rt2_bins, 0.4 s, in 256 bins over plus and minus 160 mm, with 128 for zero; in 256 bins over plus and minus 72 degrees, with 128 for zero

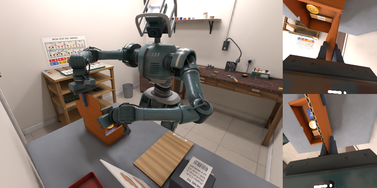R 538 -38 203, 0 1 -100, 100 5 0, 2. L 524 63 152, 6 -86 -50, 100 6 0, 18. Base. Camera 789 576 551, -65 -62 -44, -69 73 0

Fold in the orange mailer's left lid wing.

0 128 128 128 128 128 128 255 131 122 128 128 128 128 254 128 128 128
